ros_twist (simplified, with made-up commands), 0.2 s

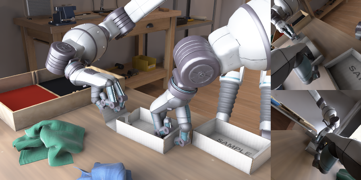R 598 -370 22, 11 44 -89, 18 87 45, 0, tips 25 48 130, 28 67 132, 9 56 78. L 656 -170 4, 10 20 -97, 44 87 22, 0, tips 25 -43 133, 28 -68 133, 8 -56 78. Camera 1245 -22 401, -85 -37 -38, -40 92 0

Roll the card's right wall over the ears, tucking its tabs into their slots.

right_twist: {linear: {x: 0.005, y: 0.030, z: 0.054}, angular: {x: -0.48, y: 0.11, z: 0.00}}
right_gripper: {position: 0.000}
right_thumb: {thumb_x: -0.001, thumb_y: 0.007, thumb_z: 0.005}
right_index: {index_x: -0.003, index_y: -0.013, index_z: -0.002}
right_middle: {middle_x: 0.000, middle_y: 0.000, middle_z: 0.000}
left_twist: {linear: {x: 0.000, y: 0.000, z: 0.000}, angular: {x: 0.00, y: 0.00, z: 0.00}}
left_gripper: {position: 0.000}
left_thumb: {thumb_x: 0.000, thumb_y: 0.000, thumb_z: 0.000}
left_index: {index_x: 0.000, index_y: 0.000, index_z: 0.000}
left_middle: {middle_x: 0.000, middle_y: 0.000, middle_z: 0.000}
